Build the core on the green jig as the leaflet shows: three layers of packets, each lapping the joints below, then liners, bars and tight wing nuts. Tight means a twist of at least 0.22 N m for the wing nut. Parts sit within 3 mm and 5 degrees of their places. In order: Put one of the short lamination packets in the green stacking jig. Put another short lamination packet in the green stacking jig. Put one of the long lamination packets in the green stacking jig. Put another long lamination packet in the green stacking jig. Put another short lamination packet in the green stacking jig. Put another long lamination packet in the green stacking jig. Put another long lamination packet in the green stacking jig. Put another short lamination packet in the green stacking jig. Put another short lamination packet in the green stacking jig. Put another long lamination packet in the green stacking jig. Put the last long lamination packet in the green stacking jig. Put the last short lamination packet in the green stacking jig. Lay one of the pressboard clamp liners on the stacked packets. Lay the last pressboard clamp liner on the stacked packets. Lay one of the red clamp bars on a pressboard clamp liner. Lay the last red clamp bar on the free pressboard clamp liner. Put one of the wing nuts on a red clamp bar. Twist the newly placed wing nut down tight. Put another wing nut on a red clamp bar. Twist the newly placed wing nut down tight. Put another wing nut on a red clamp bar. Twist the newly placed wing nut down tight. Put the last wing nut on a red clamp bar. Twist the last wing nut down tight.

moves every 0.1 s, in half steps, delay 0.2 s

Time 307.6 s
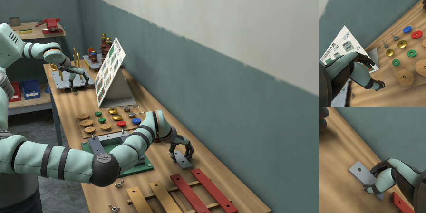C524 R517675518502600501593498538034t512515604i518561605m503562605e459636442 L405640616500600500420500440053t513493604i517428605m503428605e314598621

R492444496500478500500
R485436494500468500500
R475438494502464499500
R468446492502464499500
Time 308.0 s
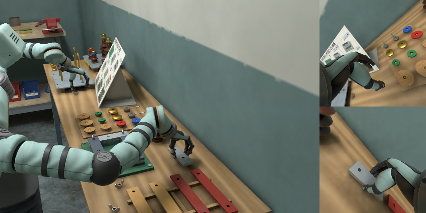C524 R517669517502600501589498546034t512515604i518561605m503562605e460633440 L406641616500600500420500440053t513493604i517428605m503428605e314598621

R460454488500464500500
R454460488501462502500
R449468485501462502500
R446474484500464500500
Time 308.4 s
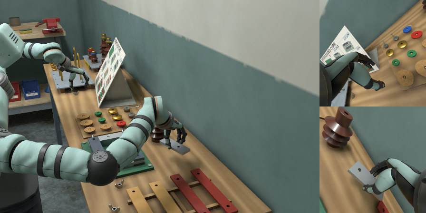C524 R510658516503600502573497569034t512515604i518561605m503562605e460629433 L406640616500600500420500440053t513493604i517428605m503428605e314598621

R444480484500464500500
R443486485499462503500
R443490485499462503500
R443492485501462502500
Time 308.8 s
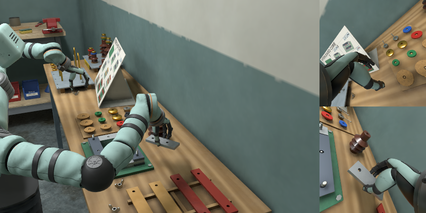C524 R499653513503600503551496586034t512515604i518561605m503562605e458628426 L406640616500600500420500440053t513493604i517428605m503428605e314598621

R443494485501464502500
R442496483499464503500
R440494484499462503500t503527492
R441494486501462502500
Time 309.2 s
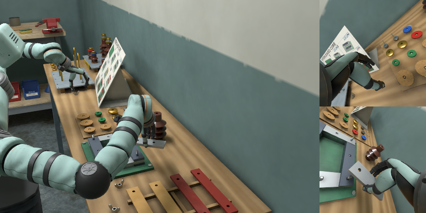C524 R487652510501600503524497597034t512515604i518561605m503562605e456629420 L406640616500600500420500440053t513493604i517428605m503428605e314598621

R443496485501464502500
R443498485499464503500
R443498485498462501500
R443500485500462500500
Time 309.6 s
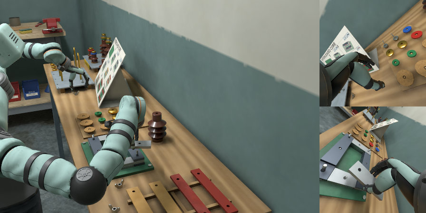C524 R474652507500600503497497600033t512515604i518561605m503562605e454630416 L406640616500600500420500440053t513493604i517428605m503428605e314598621

R451506486501468502500
R463512489499474503500
R477516493499482503500
R491518497500492500500
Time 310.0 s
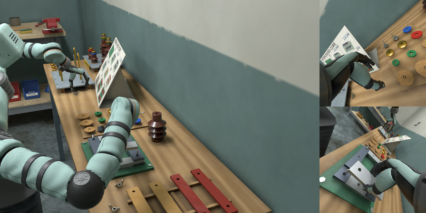C524 R462653504500600503470497595033t513515604i518561605m503562605e453631414 L406640616500600500420500440053t513493604i517428605m503428605e314598621

R496510499500496500500
hold
hold
hold
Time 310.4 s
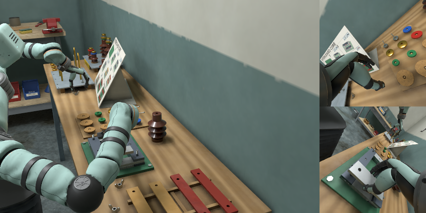C524 R459658503499600502462497592033t513515604i518561605m503562605e453634414 L406641616500600500420500440053t513493604i517428605m503428605e314598621

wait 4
R496494499501502497500
R494494500
R495498497501502497500
R497500497
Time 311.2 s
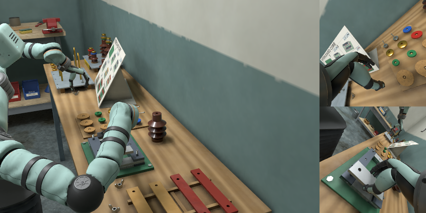C524 R459658503499600503462497592033t513515604i518561605m503562605e453634414 L406640616500600500420500440053t513493604i517428605m503428605e314598621

R497502499
R497504499
R499508498
R499510498
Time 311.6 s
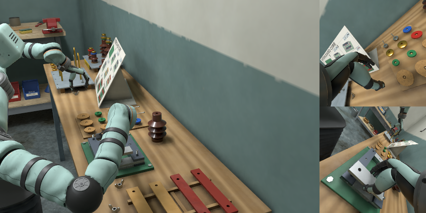C524 R459658503501600503463497593033t513515604i518561605m503562605e452635413 L406640616500600500420500440053t513493604i517428605m503428605e314598621

R497510499
R497506499
R497504499
R497504499
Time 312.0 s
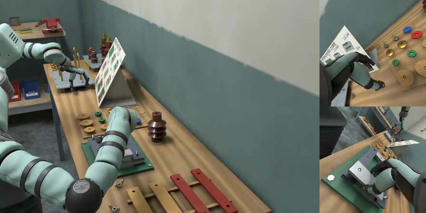C524 R459662503500600503463497593033t513515604i518561605m503562605e452636413 L406640616500600500420500440053t513493604i517428605m503428605e314598621

hold
hold
hold
R497500499
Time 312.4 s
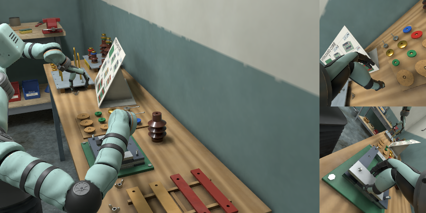C524 R459663503500600503463497593033t513515604i518561605m503562605e452638413 L406640616500600500420500440053t513493604i517428605m503428605e314598621

R497504499
R499506498
R499506498
R497506499
R497506497
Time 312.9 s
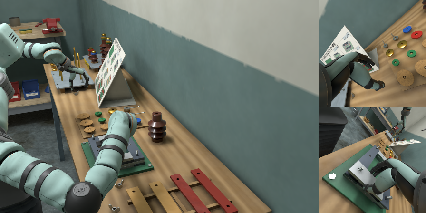C524 R459665503500600503463497593033t513515604i518561605m503562605e451638413 L406640616500600500420500440053t513493604i517428605m503428605e314598621

hold
hold
R497498499t503520496i499487497m501493498
Rt501507499i499496499m500497499
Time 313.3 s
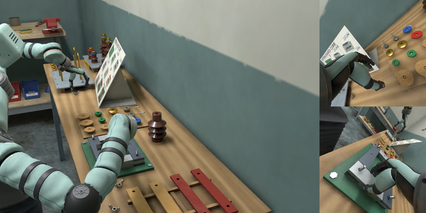C524 R459667503501600503463497593034t513515604i518561605m504562605e451640413 L406640616500600500420500440053t513493604i517428605m503428605e314598621

Rt500499500i500501500m500501500
Rt500499500i500502500
R499498498t500499500i501502500m500502500
Rt500498500i500502500m500503500
Rt500495500i500505500m500506500
hold
Rt500498500m500503500
hold
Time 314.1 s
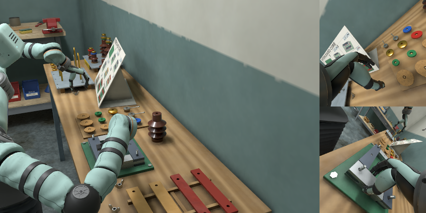C524 R459667503501600503463497593044t512510605i518566605m504567606e451640413 L406640616500600500420500440053t513493604i517428605m503428605e314598621

R497494499500502500500t500498500i500503500m500502500
R499478498500506500500t500497500i500504500m500503500
R503460495500510500500
R510452486500520500500
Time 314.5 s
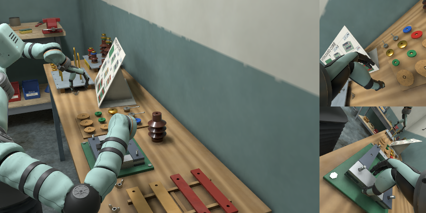C524 R459666503500600503464497593048t512508605i518570605m504570606e451639413 L406641616500600500420500440053t513493604i517428605m503428605e314598621

R518452477500530500500
R527460466500536500500
R533470460500536500500
R536478457500536500500
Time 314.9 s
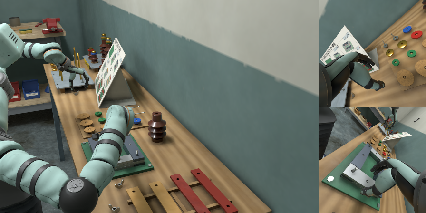C524 R462657500501600503481498598053t512506605i518572605m504572605e450633409 L406640616500600500420500440053t513493604i517428605m503428605e314598621

R538484456498536501500
R540488455498536501500
R540490455500536500500
R538494454500536500500
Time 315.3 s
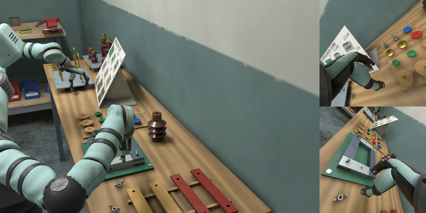C524 R471653490501600502510498600053t512506605i518572605m504572605e446626400 L406640616500600500420500440053t513493604i517428605m503428605e314598621

R538496454500536500500
R539496453500536500500
R539496453497536499500
R538498454497536499500
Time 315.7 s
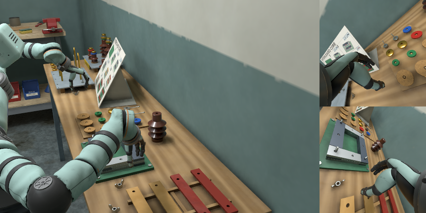C524 R480652480501600502537498593053t512506605i518572605m504572605e440620393 L406640616500600500420500440053t513493604i517428605m503428605e314598621

R538498456500536500500
R540498455500536500500
R540498455498536501500
R538502454498536501500
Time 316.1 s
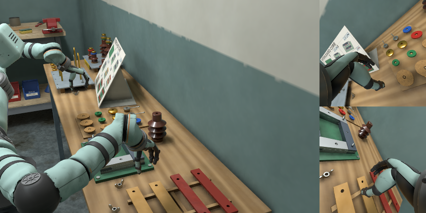C524 R489652470501600501561499579053t512506605i518572605m504572605e436616389 L406640616500600500420500440053t513493604i517428605m503428605e314598621

R538504454500536500500
R536510457500534500500
R535516459499534498500
R527524468499532498500
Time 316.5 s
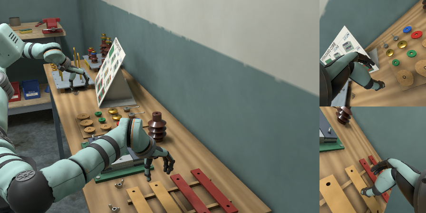C524 R498653460500600501580500560053t512506605i518572605m504572605e434613388 L406640616500600500420500440053t513493604i517428605m503428605e314598621

R516528478498526501500
R507526489498516501500
R501522497499508498500
R497512499
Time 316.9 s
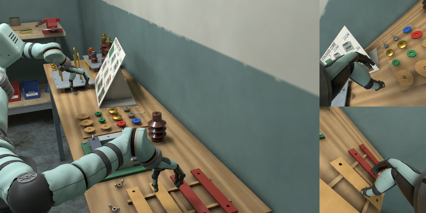C524 R504659454499600500591500541053t512506605i518572605m504572605e434615388 L406640616500600500420500440053t513493604i517428605m503428605e314598621

hold
R498496501500500500500
R498496501
R498502501
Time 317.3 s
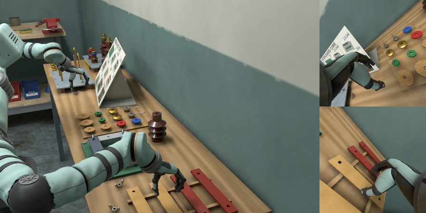C524 R504662454500600500592500539053t512506605i518572605m504572605e434616388 L406640616500600500420500440053t513493604i517428605m503428605e314598621

R498522501501500497500
R498542501503500495500
R498542501
R498532501t500503500i500497500m500498500
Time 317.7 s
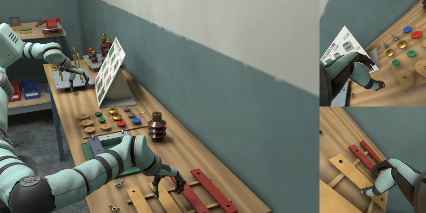C524 R504666454501600501592499539053t512506605i518572605m504572605e434617388 L406640616500600500420500440053t513493604i517428605m503428605e314598621

R498520501t500504500i500498500
R497510499t501512499i499493499m500496499
R497504499t500502500i500498500m500499500
Rt500499500i499500500
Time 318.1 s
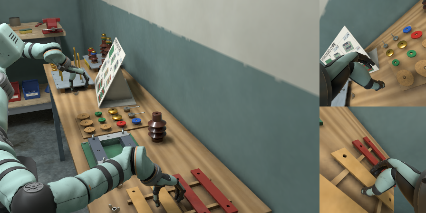C524 R504673455502600501592498539049t512509605i518570605m504570605e434621388 L406640616500600500420500440053t513493604i517428605m503428605e314598621

Ri500502500
Rt500502500i500497500m500497500
Rt500505500i500495500m500495500
Rm500495500
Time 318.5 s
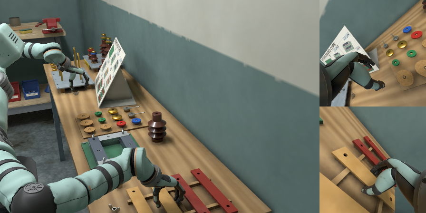C524 R504673454502600501592498539046t513510605i517569605m504570605e434621388 L406640616500600500420500440053t513493604i517428605m503428605e314598621

Rt500505500i500495500m500495500
Rt500499500i500495500m500495500
Rt500499500i501500500m500497500
Rt501509498i500496499m500498499
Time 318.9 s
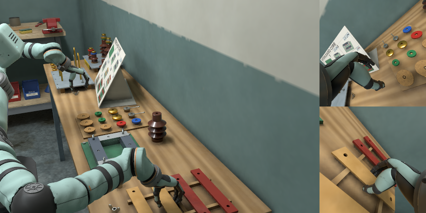C524 R504673454502600501592498539037t513514605i517564605m504564606e434621388 L406640616500600500420500440053t513493604i517428605m503428605e314598621

Rt502521496i500491498m500496498
Rt502527493i499485497m500494498
Rt502524494m500493498
Rt502524493i499483496m500491498
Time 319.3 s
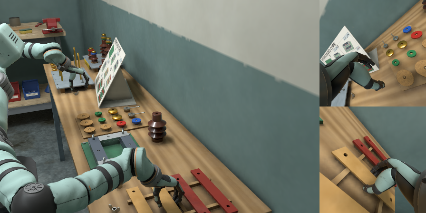C524 R504673454502600501592498539034t513516604i518563605m504563605e434621388 L406640616500600500420500440053t513493604i517428605m503428605e314598621

Ri500483496
hold
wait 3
R498472501
R496446506
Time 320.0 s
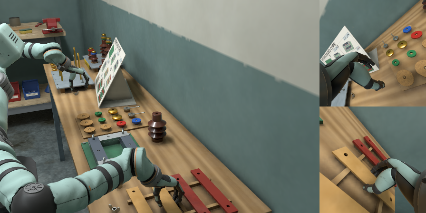C524 R504673454502600501592498539034t513517604i518563605m503563605e434621388 L406640616500600500420500440053t513493604i517428605m503428605e314598621

R488428527
R479424551
R469436573
R465454587
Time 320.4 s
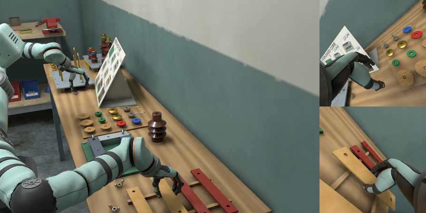C524 R503664457502600501592497539034t513517604i518563605m503563605e435618388 L406640616500600500420500440053t513493604i517428605m503428605e314598621

R463468594
R461478595
R461486595t501523494
R462492597
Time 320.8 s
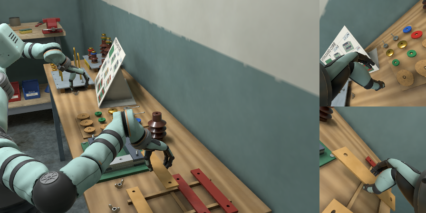C524 R496654475502600501592498539034t513517604i518563605m503563605e444620398 L406640616500600500420500440053t513493604i517428605m503428605e314598621

R460494597
R460496597
R460496597
R460496597
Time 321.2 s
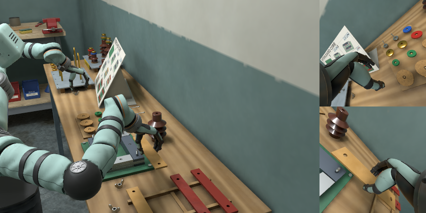C524 R488652497502600501592498539034t512516604i518562605m503563605e454623414 L406640616500600500420500440053t513493604i517428605m503428605e314598621

R460498595
R463500592
R467508580
R474516561
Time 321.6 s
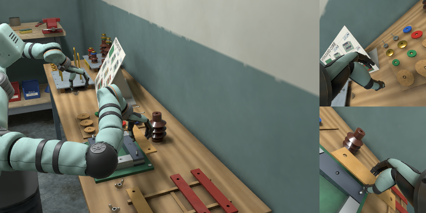C524 R479652519502600501592498539034t512516604i518562605m503563605e461623436 L406640616500600500420500440053t513493604i517428605m503428605e314598621

R484522535
R493524511
R497514499503500501500
hold
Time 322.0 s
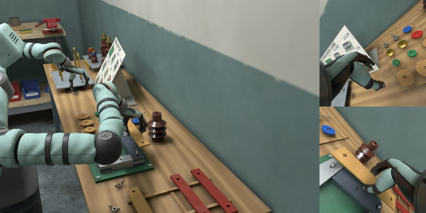C524 R474656534502600501592498539034t512516604i518562605m503563605e461624450 L406641616500600500420500440053t513493604i517428605m503428605e314598621

hold
hold
R489500493
R480500490
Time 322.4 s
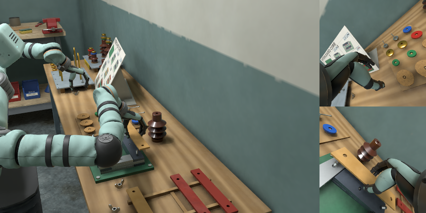C524 R474658534501600502592498539034t512516604i518562605m503563605e461626450 L406640616500600500420500440053t513493604i517428605m503428605e314598621

R479500488
R482498491500502500500e499508498
R487498494
hold
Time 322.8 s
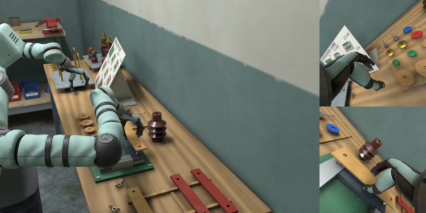C524 R471659532502600502592498539034t512516604i518562605m503563605e461626449 L406641616500600500420500440053t513493604i517428605m503428605e314598621

R497500497t502525493
R499502498
R499504498
R499504496
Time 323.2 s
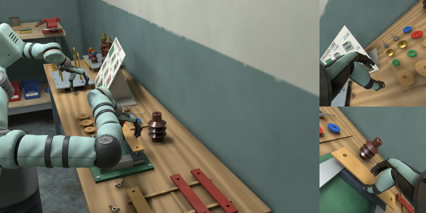C524 R469659532502600502593498538034t512516604i518562605m503563605e461627449 L406641616500600500420500440053t513493604i517428605m503428605e314598621

R497508497
R497512499
R499512498
R499508496
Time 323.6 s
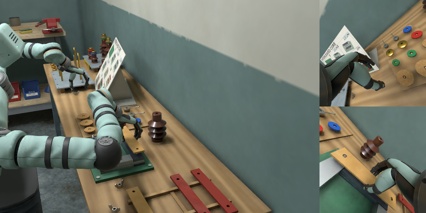C524 R469661532501600502593498538034t512516604i518562605m503563605e461628449 L406641616500600500420500440053t513493604i517428605m503428605e314598621

R499504496
R499502498
hold
hold
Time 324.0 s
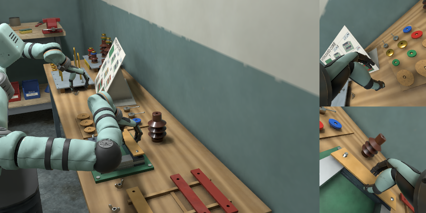C524 R469664532502600501593498538034t512516604i518562605m503563605e461630449 L406641616500600500420500440053t513493604i517428605m503428605e314598621

hold
R497498499
hold
R497496497
R499496496
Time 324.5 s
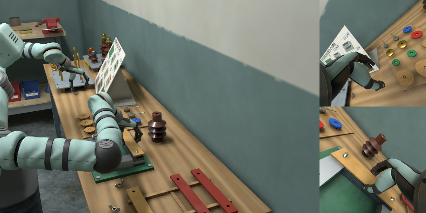C524 R469664532502600501593498538034t512516604i518562605m503563605e461630449 L406641616500600500420500440053t513493604i517428605m503428605e314598621

hold
R499496498t503524493
hold
hold
hold
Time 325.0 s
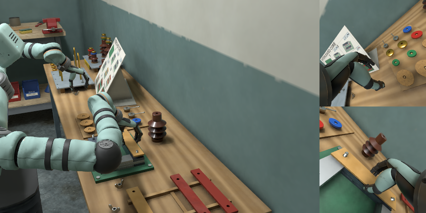C524 R469664532502600501593498538034t512516604i518562605m503563605e461630449 L406640616500600500420500440053t513493604i517428605m503428605e314598621

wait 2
R499500496
R499504498
R497504499502500499500
R497502499
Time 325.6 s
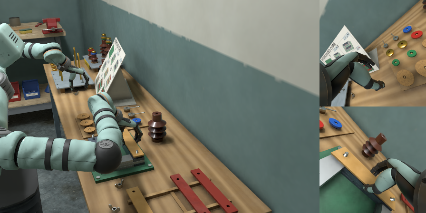C524 R469665532502600502593498538034t513516604i518562605m503563605e460630449 L406641616500600500420500440053t513493604i517428605m503428605e314598621

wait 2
R499500498t502519495i499488497m500494498
Rt501506499i500496499m500498499
Rt500499500i500501500m500501500
Rt500499500i500501500
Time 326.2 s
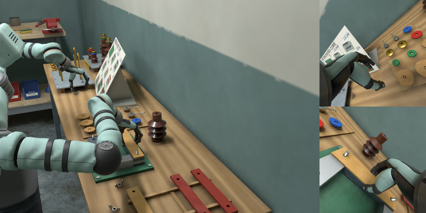C524 R469666532502600502593498538034t513516604i518562605m503563605e460631448 L406640616500600500420500440053t513493604i517428605m503428605e314598621

Rt500499500i500502500m500502500
Rt500498500i500502500m500503500
Rt500494500i500506500m500506500
Ri500505500m500504500
Rt500497500i500503500
hold
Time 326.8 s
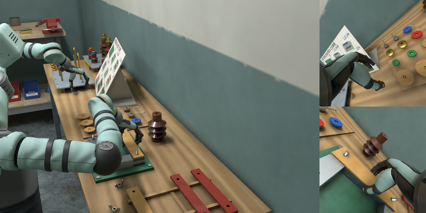C524 R469666532502600502593498538041t513512604i518566605m503567605e460631448 L406641616500600500420500440053t513493604i517428605m503428605e314598621

R499492496t500498500i500502500m500503500
R498472494t500497500i500503500
R499450485m500503500
R507442458
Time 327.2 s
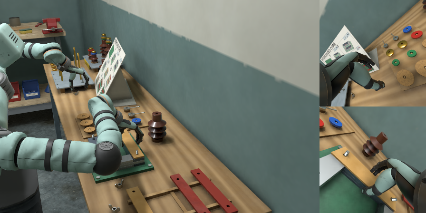C524 R469666532502600502593498538048t513509604i518569605m503569605e460631448 L406641616500600500420500440053t513493604i517428605m503428605e314598621

R514446426
R518460406498500501500
R519476397
R518488395
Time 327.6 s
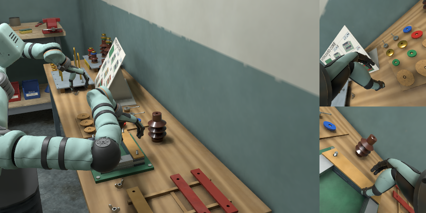C524 R471655523502600503593497538053t512506604i518572605m503572605e461624440 L406641616500600500420500440053t513493604i517428605m503428605e314598621

R518494395
R520496395e456498399
R520498395499500503500
R520498395
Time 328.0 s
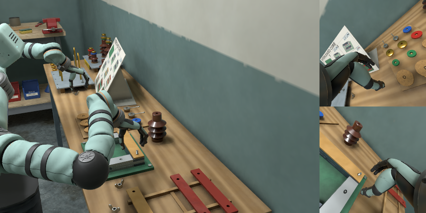C524 R476652501502600502592497538053t512506604i518572605m503572605e455621417 L406640616500600500420500440053t513493604i517428605m503428605e314598621

R520498395498498501500
R519498397
R519500397498500501500
R521506396
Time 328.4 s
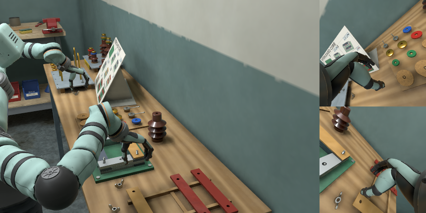C524 R480652478501600502592498539053t512506604i518572605m503572605e441616395 L406640616500600500420500440053t513493604i517428605m503428605e314598621

R518512401498500501500
R515522417
R512532439
R506534467
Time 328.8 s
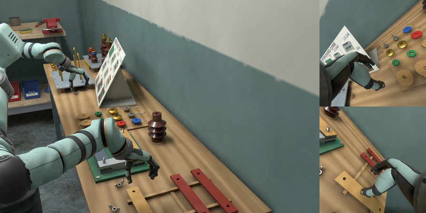C524 R485654455501600501592499539053t512506604i518572605m503572605e423600383 L406640616500600500420500440053t513493604i517428605m503428605e314598621

R500528487
R497514497
hold
hold
